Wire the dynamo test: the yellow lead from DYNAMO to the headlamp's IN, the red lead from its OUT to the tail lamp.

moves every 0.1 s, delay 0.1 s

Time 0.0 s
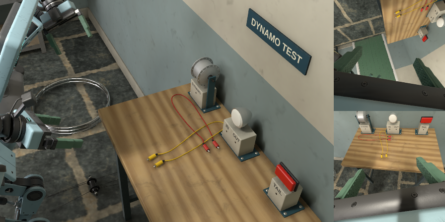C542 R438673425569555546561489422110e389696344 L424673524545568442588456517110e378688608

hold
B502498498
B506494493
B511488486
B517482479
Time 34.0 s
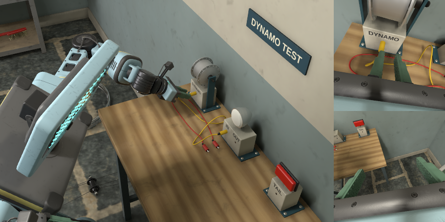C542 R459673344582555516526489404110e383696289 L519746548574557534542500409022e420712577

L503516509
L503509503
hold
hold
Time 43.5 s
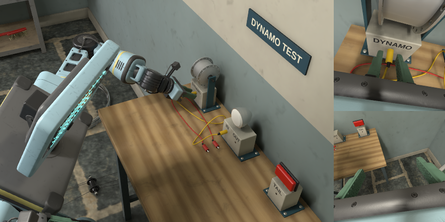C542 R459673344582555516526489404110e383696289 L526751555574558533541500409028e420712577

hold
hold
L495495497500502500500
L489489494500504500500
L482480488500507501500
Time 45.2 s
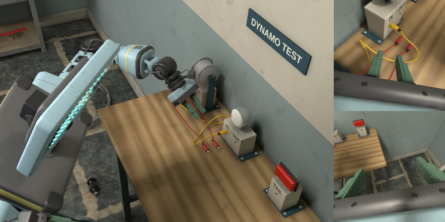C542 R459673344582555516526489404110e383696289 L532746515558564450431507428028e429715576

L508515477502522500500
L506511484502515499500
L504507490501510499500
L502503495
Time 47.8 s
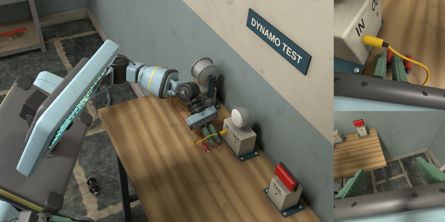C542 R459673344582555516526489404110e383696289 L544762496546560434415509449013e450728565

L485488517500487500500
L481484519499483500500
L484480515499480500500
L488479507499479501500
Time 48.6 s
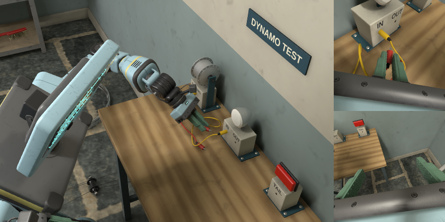C542 R459673344582555516526489404110e383696289 L535747503572561466454505411013e437719573

L512492472498468500500
L517498467498468500500
L518502465498468500500
L517505468499469500500e560514439
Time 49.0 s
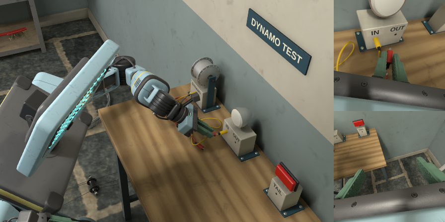C542 R459673344582555516526489404110e383696289 L540744490580560499497502400013e458726560

L514509477499473500500e544506448
L512512487499477499500e530498460
L509512495500484499500e518494475
L506509498500490500500e510494486
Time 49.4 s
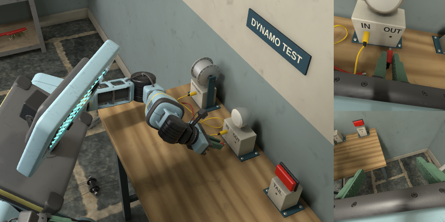C542 R459673344582555516526489404110e383696289 L546748482575560528535500406013e477729539

Le504495494
L501501500499498500500
Le501496500
hold
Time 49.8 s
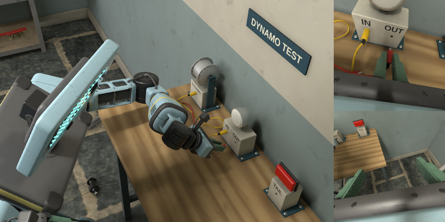C542 R459673344582555516526489404110e383696289 L547750482573560533541500409013e480727535

hold
L500500500
hold
L505501503e500494501
L511501506e500488503
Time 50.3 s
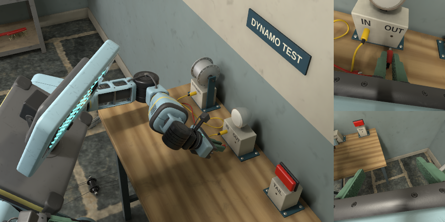C542 R459673344582555516526489404110e383696289 L547750482573560532541500409013e480727535

L514500507e500490502
L514500507500500501500
L512500506
L509500504
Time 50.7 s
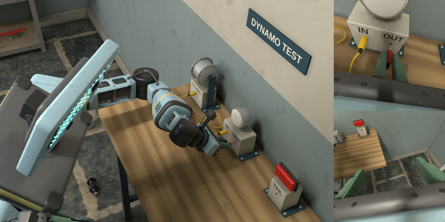C542 R459673344582555516526489404110e383696289 L553750485572561533541500409013e480723536

L508500504
L508501504
L508501504
L510502504
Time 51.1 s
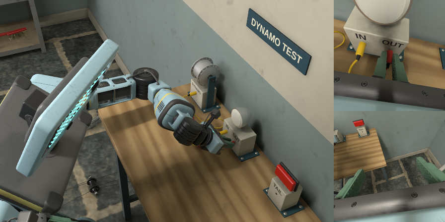C542 R459673344582555516526489404110e383696288 L556750486572561532541500409013e480723536

L511502505
L511503505
hold
hold
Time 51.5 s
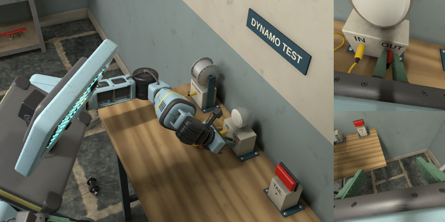C542 R458673344582555516526489404110e383696288 L557750487572562532541500409013e480723535

hold
L506502503
L503501502
L501500500
L500500500
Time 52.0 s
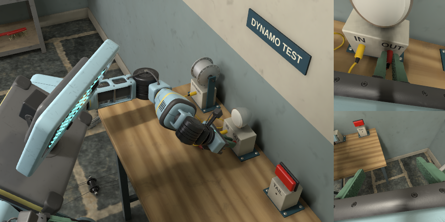C542 R459673344582555516526489404110e383696289 L557750487572561532541500409013e480723536

hold
L500500500
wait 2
L500500500500500499515
hold
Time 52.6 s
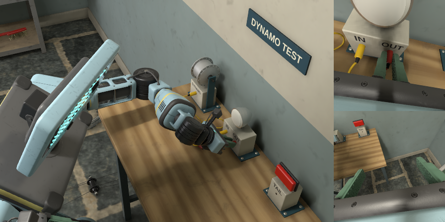C542 R459673344582555516526489404110e383696289 L557750487572561532541500409013e480723536

hold
hold
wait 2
L494495497500502500500
L488488494500504500500
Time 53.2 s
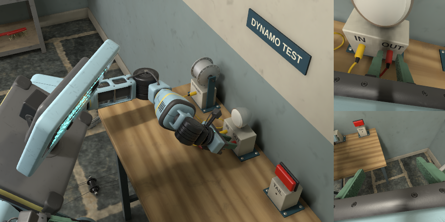C542 R459673344582555516526489404110e383696289 L557750487573560532541500409028e480723536

L480479491500508500500
L475475491500513500500
L477480499501522500500
L482488508501529500500e465491544
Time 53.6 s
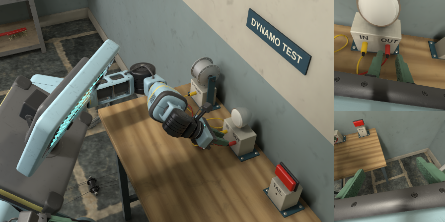C542 R459673344582555516526489404110e383696288 L548741483577560520526500403028e478720540

L486495514500532500500e454493550
L487498516500533500500
L487501516500533500500
L487503516499533500500
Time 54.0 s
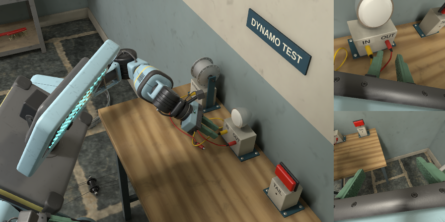C542 R459673344582555516526489404110e383696289 L541739489578560484479501402028e460718560

L489504516499529500500
L490505515499525499500
L490507513500523500500
L490509513500523500500
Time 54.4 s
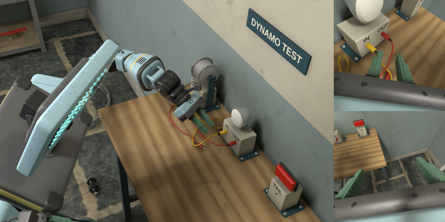C542 R459673344582555516526489404110e383696289 L536741495565559453442500419028e444717570

L490510513500523500500
L489511513500523500500
L489510512500523500500
L490509510500520499500
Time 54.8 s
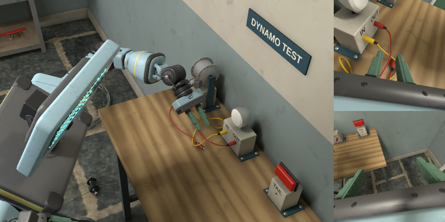C542 R459673344582555516526489404110e383696289 L532745501546559434418500443028e439717572

L493506507500514499500
L495503504500508500500
L498501501500504500500
L499501500
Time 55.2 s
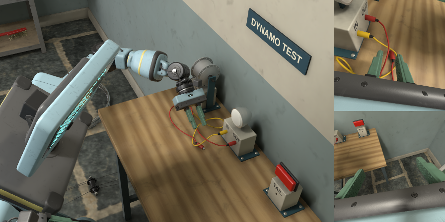C542 R459673344582555516526489404110e383696289 L529747504534559426409500458028e439718572

hold
hold
hold
L498502499500496500492
L496504497500492500500
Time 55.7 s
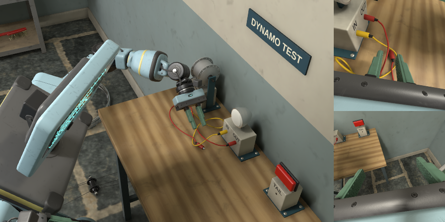C542 R459673344582555516526489404110e383696289 L529747504534559426409500458027e439718572

L494506496500489500500
L493508496500487500500
L492509495500485501500
L492509494500485500500
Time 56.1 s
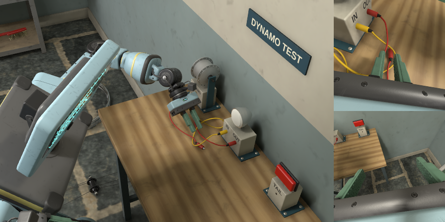C542 R459673344582555516526489404110e383696289 L526751502546559434418500443020e434717574

L498512490500490500500
L505516487499494500500
L509518488
L508517490500499500500
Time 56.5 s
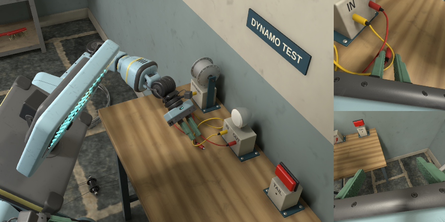C542 R459673344582555516526489404110e383696289 L527756498555559440426500432020e433718574

L506514493
L504510496
hold
L500502500
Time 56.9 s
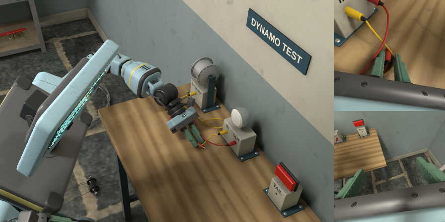C542 R459673344582555516526489404110e383696289 L529761495555559441427500432020e437720573

hold
L500502500500500500480
hold
hold
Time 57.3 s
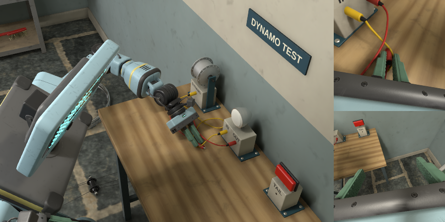C542 R459673344582555516526489404110e383696289 L529761495555558440427500432014e437720573

hold
L501503501501500501500
hold
hold
L497501505
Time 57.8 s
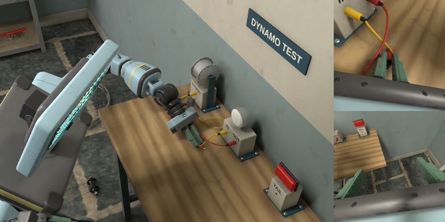C542 R459673344582555516526489404110e383696289 L529761495555559440427500432013e437720573

L492499509
L488495512
L486491511500500500500
L485485504500499500500
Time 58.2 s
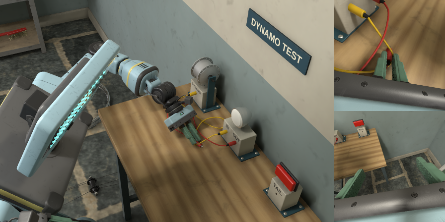C542 R459673344582555516526489404110e383696289 L526760498555559441427500432013e434719574

L486483495500496500500
L484490487500492500500
L482500482500489500500
L486508483500490500500
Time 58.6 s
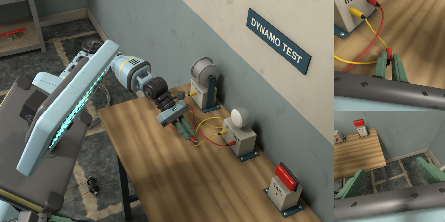C542 R459673344582555516526489404110e383696289 L520755497559559445431500427013e428716576

L492513487499493500500
L497513492
L500511496
L501506499
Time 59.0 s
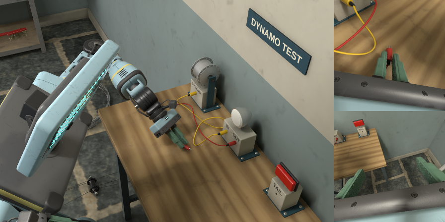C542 R459673344582555516526489404110e383696289 L516759491564559451440500420013e430718575

hold
hold
L500500500
L500500500500500500510
hold
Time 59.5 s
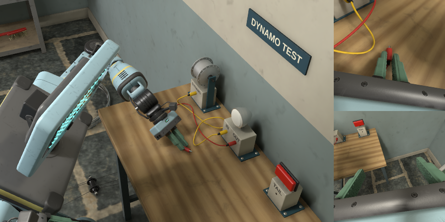C542 R459673344582555516526489404110e383696289 L516761491564559451439500420013e430718575

hold
hold
L501500500500499500500
L502502499500497500500
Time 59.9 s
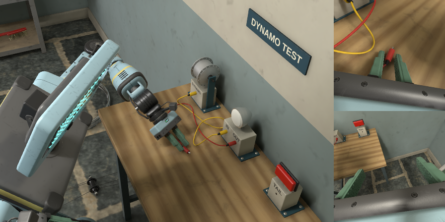C542 R459673344582555516526489404110e383696289 L516761491564559451439500420023e430718575

L503503498500495500500
L504502497500495500500
L504501498500496500500e507501498
Le505498498
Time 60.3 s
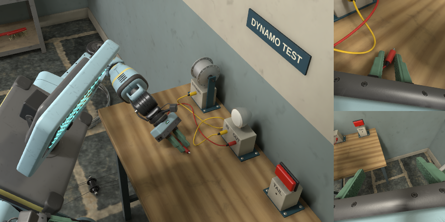C542 R459673344582555516526489404110e383696289 L517762490567559455444500417023e432719574

L501500500500499500500
hold
L500500500500500500477
L500500500
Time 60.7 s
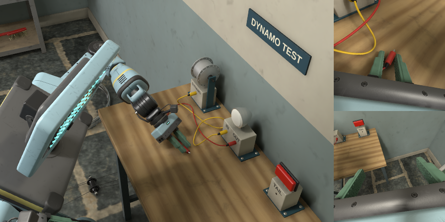C542 R459673344582555516526489404110e383696289 L518762490568559456446500416023e433719574

hold
hold
hold
hold
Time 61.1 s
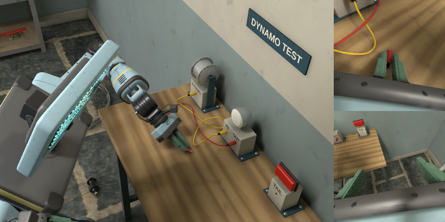C542 R459673344582555516526489404110e383696289 L518762490568559456446500416012e433719574

L500493501500497500500
L501484500500494500500
L505472496500490500500
L510467489500486500500
L520471475500484500500
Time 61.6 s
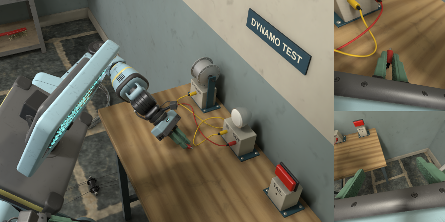C542 R459673344582555516526489404110e383696289 L518755490571559462453500412012e435719573

L529479462500484500500
L533485455501485500500e573507452
L533487452501485500500
L533489452500485499500
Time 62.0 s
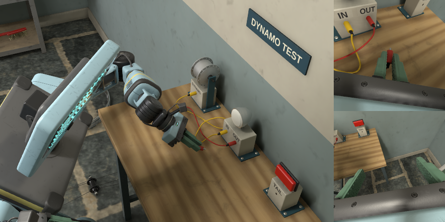C542 R459673344582555516526489404110e383696289 L529746476578559479474500403012e461722559

L533493452500485499500
L533497452500486500500e541500433
L533500452500486500500e533498432
L533503452500486499500e526497429
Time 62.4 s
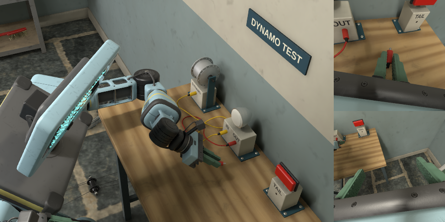C542 R459673344582555515526489404110e383695289 L543742455581559497496500400012e483723531

L532507453501486499500e519491429
L531508455500486500500e512485431
L530508458500487500500e506481431
L530509470500487500500e500487438
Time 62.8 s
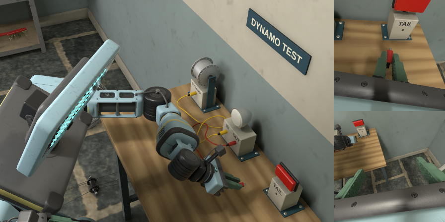C542 R459673344582555515526489404110e383695289 L557745435579559515518500402012e491719500

L530511483500486500500e495491445
L526510495500489499500e494495460
L518507502500492499500
L510505505500495500500
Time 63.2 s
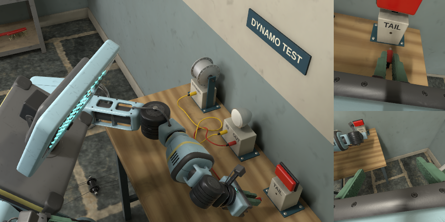C542 R459673344582555516526489404110e383696289 L568748426575559530537501407012e490714476

L505503503
L502501502
hold
hold
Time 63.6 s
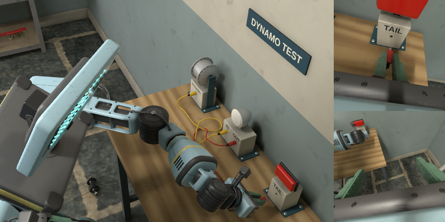C542 R459673344582555516526489404110e383696289 L571750427574559533541500409012e489715473

hold
L506501503
L512501506500499500500
L515501507
